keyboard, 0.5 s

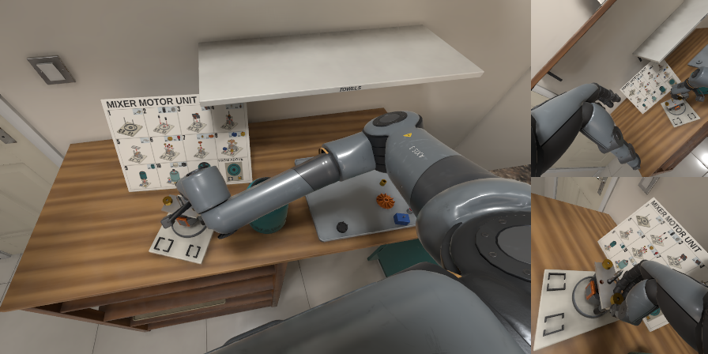R -187 565 323, 0 100 0, -60 0 80, 17, tips 16 30 123, 25 64 124, 6 61 123, -13 40 61. L -423 103 136, -1 100 0, -1 0 -100, 96, tips 17 13 122, 29 -106 123, 6 -107 125, -18 -107 121. Base. Head -20 54. Camera 1590, 0 80 59, 100 0 0

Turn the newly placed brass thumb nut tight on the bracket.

R> a2 r1 w1 e33 x15 ring 0 1 -3
